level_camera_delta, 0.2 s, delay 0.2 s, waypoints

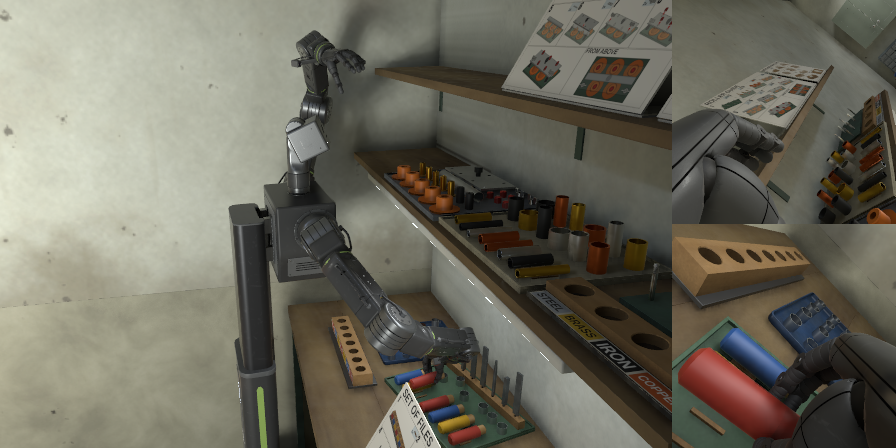R 259 941 1407, -7 99 8, -39 -11 91, 24, tips 13 20 104, 20 58 105, 6 57 105, -8 33 50, -18 33 46. L 29 115 1533, 42 80 -44, -37 59 72, 81, tips 13 10 103, 18 -89 104, 3 -90 105, -11 -90 102, -24 -88 86. Base. Camera 1816, -1 32 95, 100 2 0

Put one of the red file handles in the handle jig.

R479467543512495486486t502517495i499490497m500493497r500500498l500500498 L500500501501500500500 B500500500
